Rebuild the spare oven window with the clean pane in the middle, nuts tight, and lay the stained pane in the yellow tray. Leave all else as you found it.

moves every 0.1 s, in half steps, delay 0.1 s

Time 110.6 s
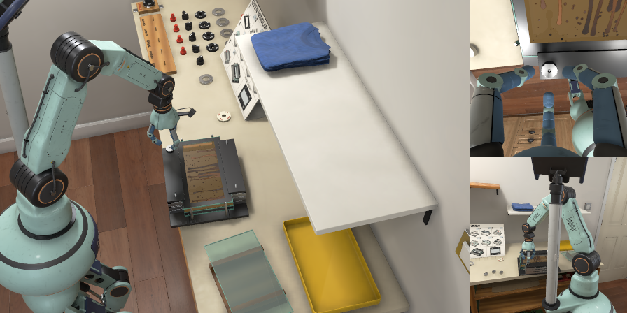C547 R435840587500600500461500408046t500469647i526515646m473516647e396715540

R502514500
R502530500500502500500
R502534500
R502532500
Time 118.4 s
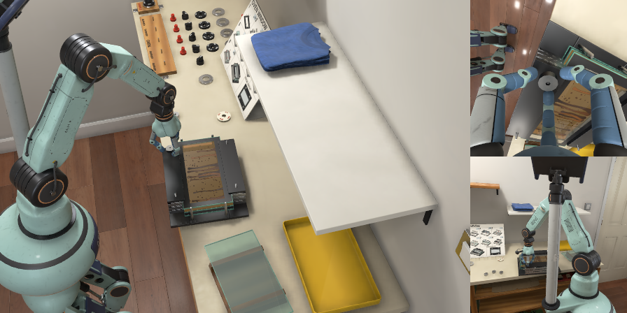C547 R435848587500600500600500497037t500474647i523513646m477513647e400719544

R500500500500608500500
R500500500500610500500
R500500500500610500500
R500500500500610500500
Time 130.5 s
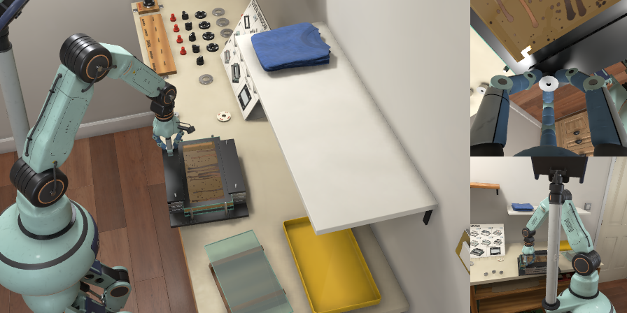C547 R435848587500600500423500437023t500481646i516510646m483510647e400719544

Rt500503498i496498498m504497498
R500500500500510500500t500499500i501501500m499500500
R500500500500546500500t500497500i502502500m497501500
R500500500500584500500t500495500i504502500m496502500
R500500500500602500500t500494500i505503500m495503500
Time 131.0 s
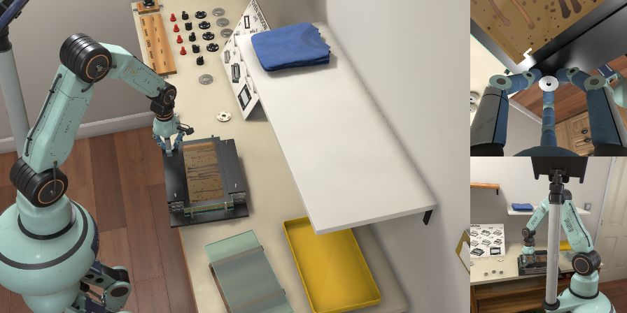C547 R435848587500600500414500450027t500479647i518511647m481511647e400718544

R500500500500604500500t500496500i504502500m497502500
R498500500500606500500i502501500
R498500500500604500500
R500500500500604502500
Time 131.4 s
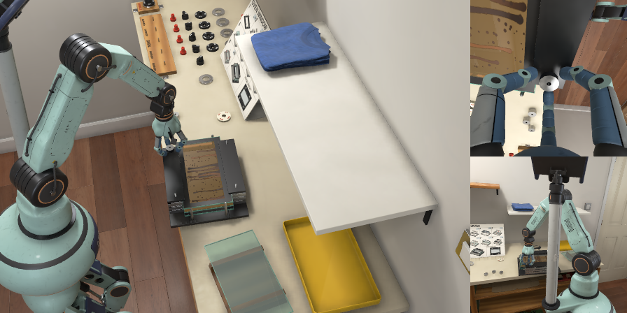C547 R435848587500600500401500516037t500474647i523513647m477513647e400718544

R500500500500606502500
R500500500500604500500
R500500500500606500500
R500500500500606500500
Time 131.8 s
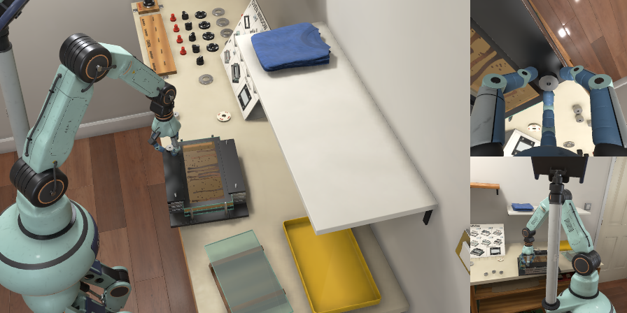C547 R435848587500600500450500587037t500474647i523513647m477513647e400718544

R500500500500606502500
R500500500500606502500
R500500500500608500500
R500500500500606500500
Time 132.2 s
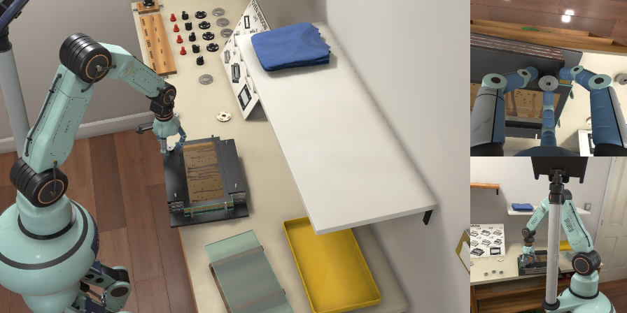C547 R435848587500600500528500596037t500474647i523513647m477513647e400718544

R500500500500604500500
R500500500500604500500
R500500500500606500500
R500500500502604500500
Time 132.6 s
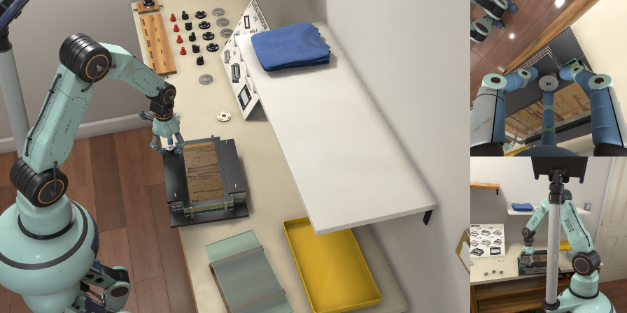C547 R435848587500600500589500546037t500474647i523513647m477513647e400718544

R500500500502596500500
R500500500500562500500
R500500500500522500500
hold
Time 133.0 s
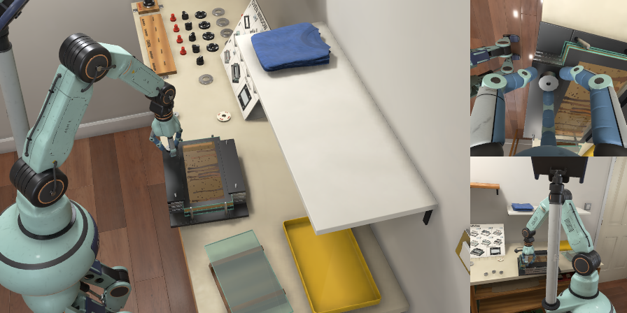C547 R435848587500600500598500482037t500474647i523513647m477513647e400718544

hold
R500500500500498500500t500505500i496497500m506497499
hold
R500500500500498500500t500505500i496497500
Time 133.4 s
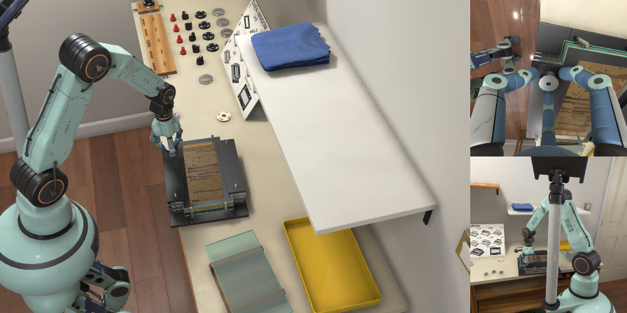C547 R435848587501600500598500481032t500476647i521512647m479512647e400718544

R500500500500490500500t500505500i496498500m504498500
R500500500500454500500t500505500i495498500m500501500
R500498500500416500500t500503499i496498499m503498499
R502498500500398500500t500508496i490493494m511494494
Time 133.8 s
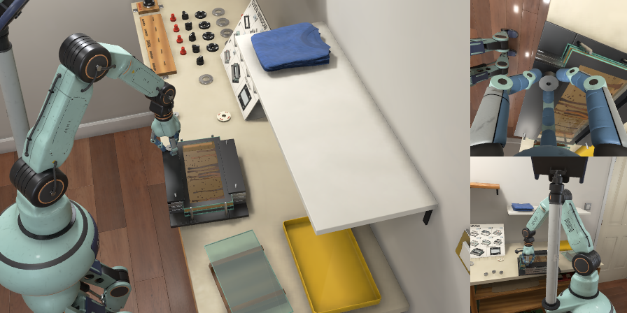C547 R435848587500600500600500506026t500480647i517511647m481511647e400718544

R502498500500394500500t500514492i483488489m519489489
R500496500500396500500t500516491i481487488m521489488
R500494500500396500500t500516492i482488489m519490489
R500494500500394498500
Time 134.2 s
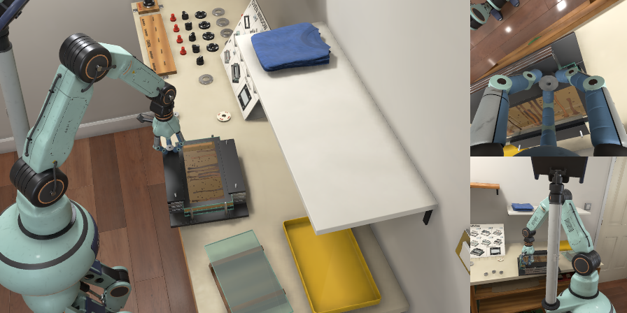C547 R435848587500600501566500575022t500481646i516510646m483509646e400718544

R500496500500392498500
R500496500500394500500
R500494500500396500500
R500496500500396498500
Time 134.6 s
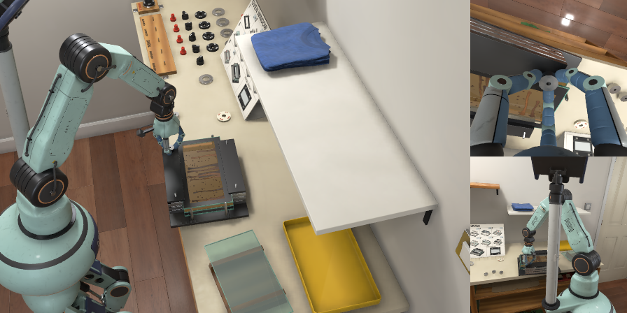C547 R435848587499600501493499600022t500481646i516510646m483509646e400718544

R500496500500394498500
R500496500500394500500
R500496500498394500500
R500500500498394499500
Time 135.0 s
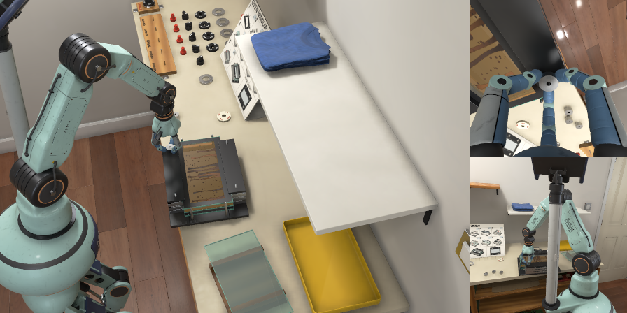C547 R435847587500600501430499572022t500481646i516510646m483510646e400718544

R500500500500396500500
R500500500500394500500
R500500500500394500500
R500500500500394500500
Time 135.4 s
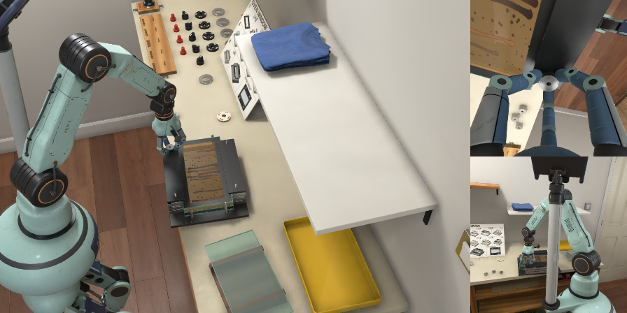C547 R435847587500600500401500489022t500481646i517510646m484510645e400718544

R500500500500402500500
R500500500500440500500
hold
Rt500513494i485489491m515491492
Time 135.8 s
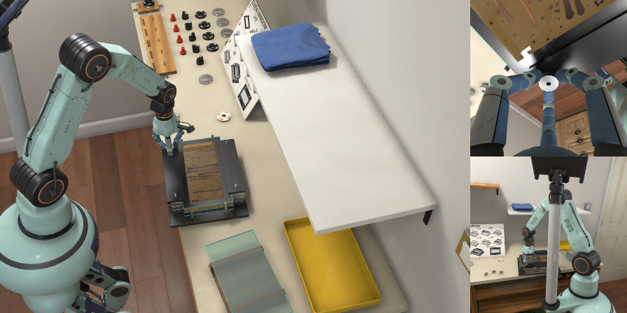C547 R435847587500600499422499437022t500481646i517510646m484510645e400718544

Rt500510495i488491493m512492494
R500496500
R500486500500504500500
R501476504500510500500
R500472510500528500500
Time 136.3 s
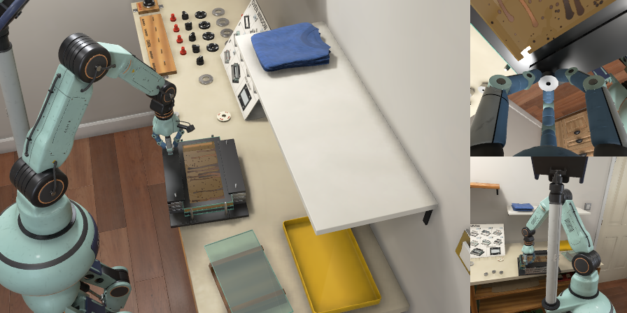C547 R435846587500600499422499438023t500480646i517509646m483509646e399718543

R502474518500550500500
R504484526500572500500t500512495i487491493m513492494
R504494532500590500500t500514494i485490491m515491492
R503498538500600500500t500515493i483489490m517490491
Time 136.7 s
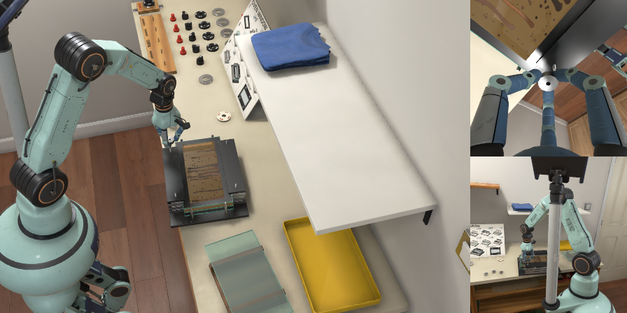C547 R436841591500600500405500469023t500480646i517509646m483509646e398717543

R503498538500604500500t500516493i482489489m518489490
R505500538500606500500
R505500538502606500500
R505500538502604500500
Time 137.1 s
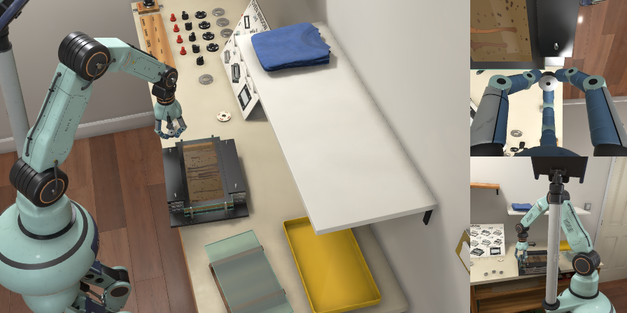C547 R437841599500600499411500545022t500480646i517509646m483509646e399720548

R505500536500604502500
R503500536500604502500
R503500538502606500500
R505500538502606500500
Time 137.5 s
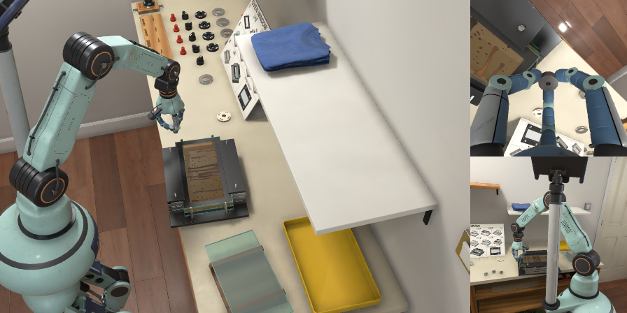C547 R438841607499600500469500595022t500480646i517509646m483509646e400723552

R505500536500606500500
R505498536500604500500
R503500538500604502500
R505502536502600501500
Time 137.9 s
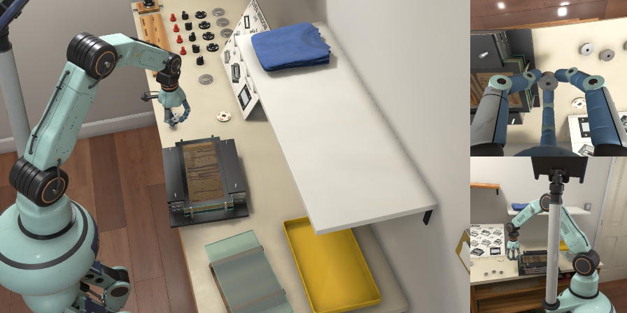C547 R439841616500600500547500588022t500480646i517509646m483509646e401726557

R504508534502594500500
R503522528500576500500
R503538520500556500500
R502556510502532500500
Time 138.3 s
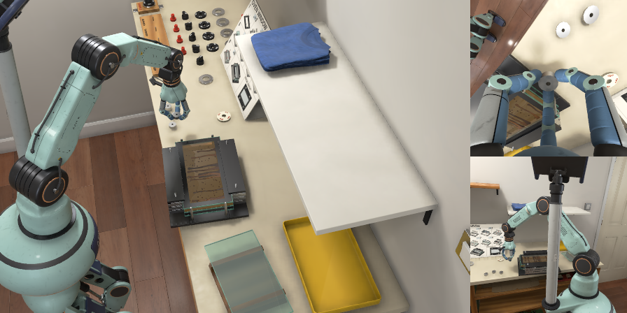C547 R440843623500600500592500539022t500480646i517509646m483509646e402731562

R501566504502514500500
R500572500
R500568502
R500556500
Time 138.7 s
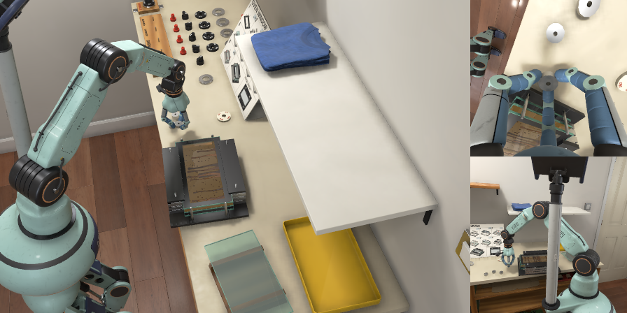C547 R440857624500600500597500524022t500480646i517509646m483509646e405739567

R500542500
R500528500t500514493i485490491m514490492
R500516498t500511495i488492493m511492494
R500506500
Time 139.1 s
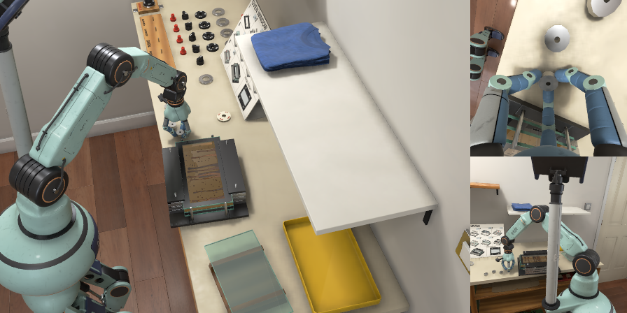C547 R440866624500600500597500524022t500480646i517509646m483509646e407744570

hold
R498500500
hold
hold
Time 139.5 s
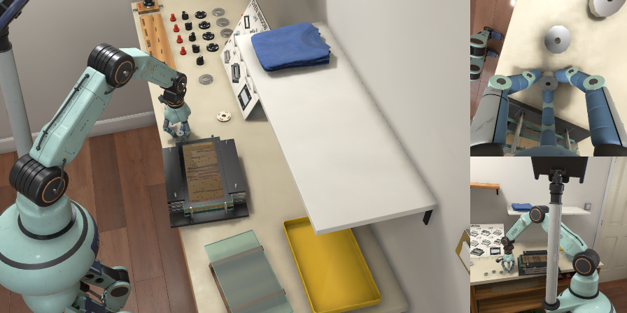C547 R440868624500600501597500524023t500480646i517509646m483509646e407745570

hold
Rt500506497i494496497m506496497
Rt500501500i499500500m501500500
Rt500498500i502501500m498501500
Rt500496500i503502500m497502500
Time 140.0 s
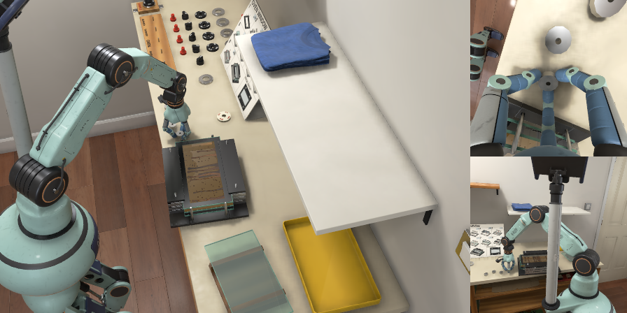C547 R440868624500600501597500524025t500479647i518510646m482510646e407745570

Rt500494500i505503500m495503500
Rt500495500i505503500m495503500
hold
hold
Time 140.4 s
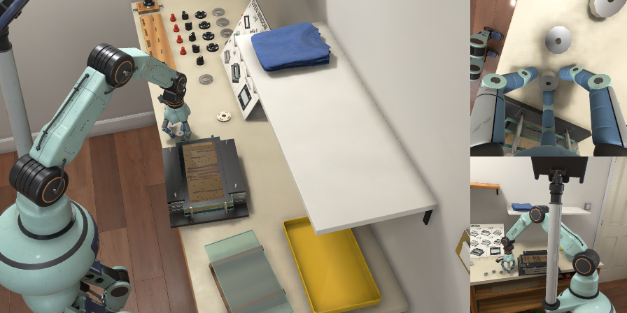C547 R440868624500600501597500524035t500474647i522512646m478512646e407745570

hold
hold
R500472500t500488500i511506500m489507500
R500442500t500476500i521512500m479513500
R500424500t500473500i524514500m476514500
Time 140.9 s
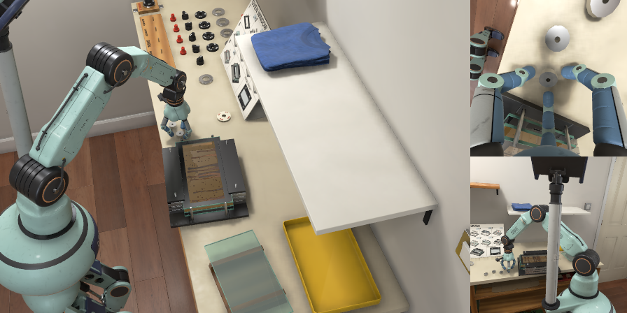C547 R440866624500600501597500524043t500470647i526514646m474514646e407743569

R500420498
R500424492498490500500
R501434481498474500500i503502500m497502500
R503452462498452500500
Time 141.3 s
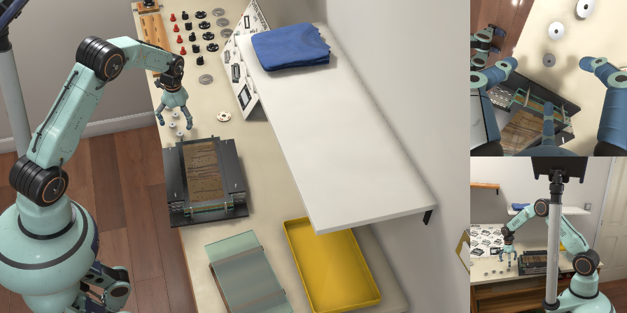C547 R440847623500600500595500530097t500443647i549528646m451528646e403734564

R501470446498432500500
R502484434499414502500
R502494425497402503500
R503498421496398501500
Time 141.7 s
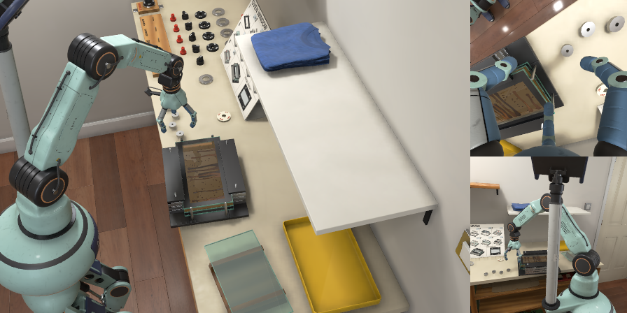C547 R440841611499600500565501576098t500443647i549528647m451529646e401726555

R501498421496398501500
R501498421496396499500
R502498423496398499500
R501498421496396499500
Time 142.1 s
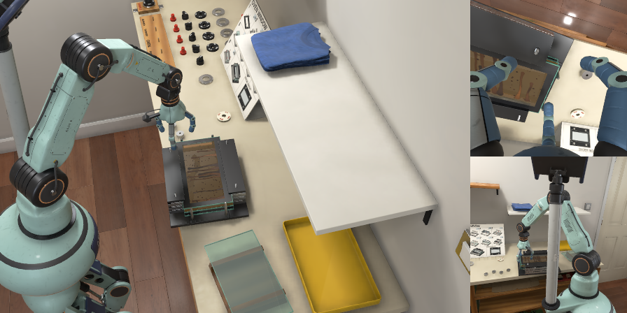C547 R440841593500600498493502600098t500443647i549528647m451529646e400720546

R502498423496398499500
R502498423496398499500
R501498421498398499500
R501498421497400497500
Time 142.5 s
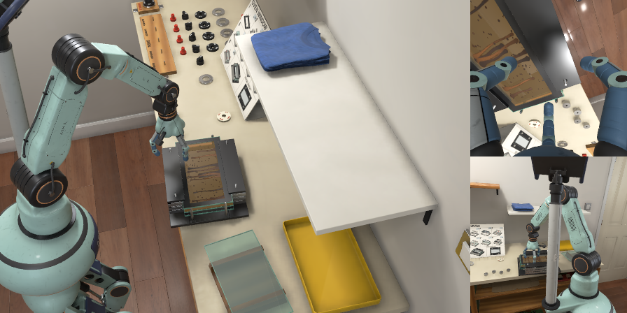C547 R441840576503600497425504566098t500443647i549528647m451529646e397714537

R502498425497402497500
R500498434497414497500
R501498446498430499500
R501498463498452499500
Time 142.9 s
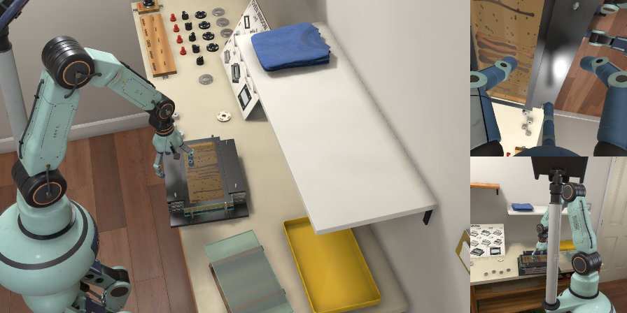C547 R441840561507600500400507504098t500443647i549528647m451529646e394710528

R501500479500472498500
R500500492500486500500
hold
hold
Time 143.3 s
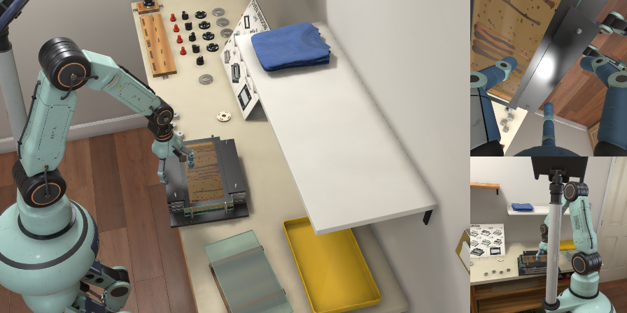C547 R441840557507600501402507484098t500443647i549528647m451529646e393709525

R492512510
R483526521
R481532523
R483536521
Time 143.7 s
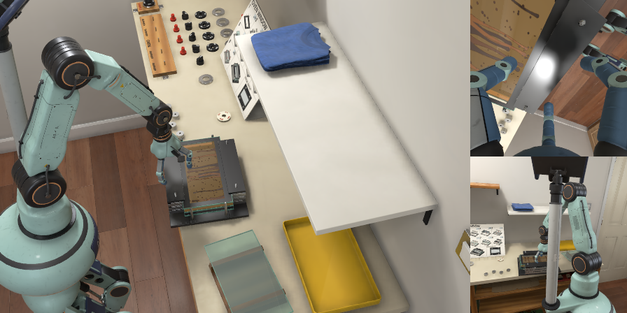C547 R439843560507600501401507484098t500443647i549528647m451529646e394710527

R489536513
R494532508
R497524503
R498518500
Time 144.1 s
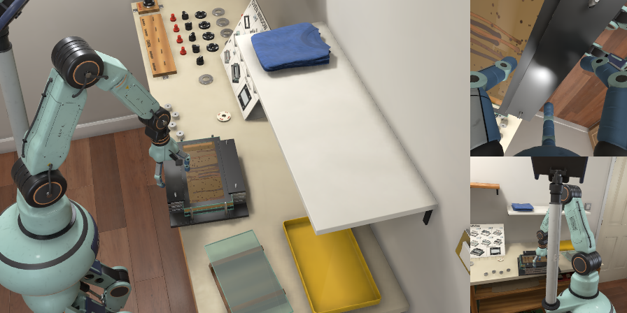C547 R437850562506600501401507484098t500443647i549528647m451529646e398713532

hold
hold
hold
Rt500521500i486492500m514492500
Rt500519501i487493501m513492501
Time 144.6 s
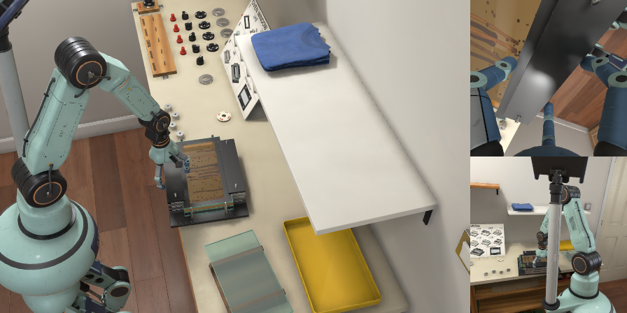C547 R436852562507600501401507484098t500443647i549528647m451529646e400714533

Rt500518501i488493501m512493501
R500502500t500516500i489493500m511493500
Rt500519498i489491499m511491499
Rt500522496i491491499m508491499
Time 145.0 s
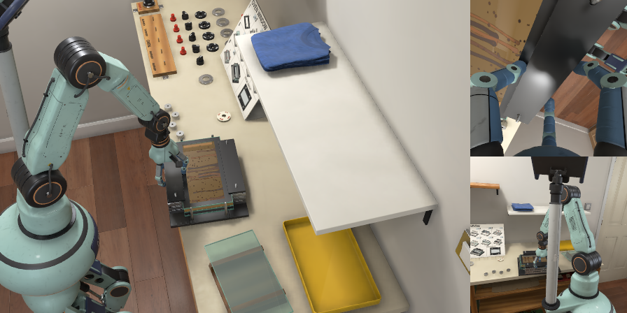C547 R437852562507600501401507484073t500457649i538524648m462525648e399714533

Ri495491499m505491499
Ri496491499m503491499
Ri497490499
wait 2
R500502498
R500498500
R500490500
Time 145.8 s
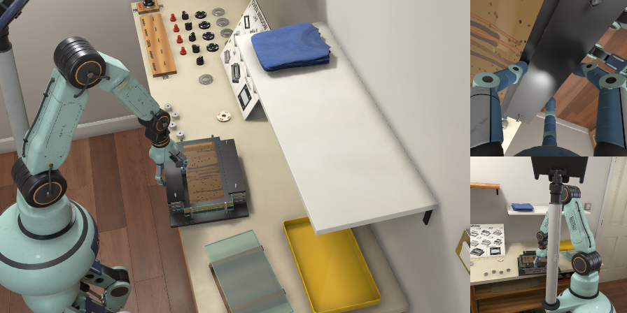C547 R437852562507600501401507484071t500459649i536525648m463525648e399714533

R500484500
R500480500
R500476500
R500472500
